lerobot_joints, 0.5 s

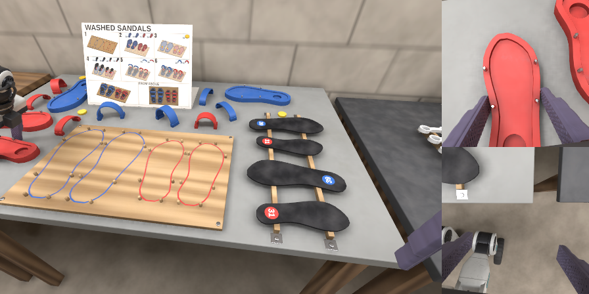R joints 114 67 -98 128 -74 96 -120, 340 -270 119, 0 0 -100, 0 -100 0, 128. L joints 86 66 -94 44 -116 77 81, 443 776 20, -7 50 -87, 99 15 0, 77. Torso joints 284. Base. Camera 151 22 441, 72 20 -66, 26 -96 0
{"right_j1.pos": 114.2, "right_j2.pos": 67.5, "right_j3.pos": -97.9, "right_j4.pos": 127.8, "right_j5.pos": -73.8, "right_j6.pos": 95.8, "right_j7.pos": -119.5, "right_grip.pos": 100, "left_j1.pos": 85.9, "left_j2.pos": 66.2, "left_j3.pos": -93.8, "left_j4.pos": 44.1, "left_j5.pos": -115.6, "left_j6.pos": 77.3, "left_j7.pos": 81.3, "left_grip.pos": 60, "t1.pos": 284.1, "forward.pos": 0.0, "left.pos": 0.0, "turn_left.pos": 0.0}

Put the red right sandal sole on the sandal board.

{"right_j1.pos": 114.1, "right_j2.pos": 67.5, "right_j3.pos": -97.8, "right_j4.pos": 127.8, "right_j5.pos": -73.8, "right_j6.pos": 95.8, "right_j7.pos": -119.5, "right_grip.pos": 100, "left_j1.pos": 93.4, "left_j2.pos": 69.2, "left_j3.pos": -96.9, "left_j4.pos": 51.3, "left_j5.pos": -116.5, "left_j6.pos": 82.4, "left_j7.pos": 81.2, "left_grip.pos": 51, "t1.pos": 284.2, "forward.pos": 0.0, "left.pos": 0.0, "turn_left.pos": 0.0}
